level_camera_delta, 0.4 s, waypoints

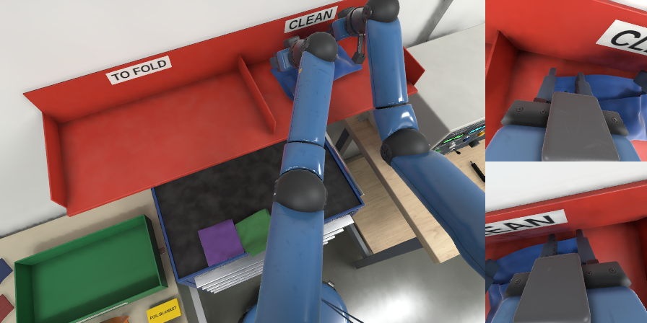R 254 625 726, -22 79 57, 93 0 37, 38. L 98 624 633, -26 73 63, 92 0 38, 38. Base. Camera 991, -2 90 44, 100 2 0

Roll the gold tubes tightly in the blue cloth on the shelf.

R499514503500500501500 L503513502501499501500 B500500500
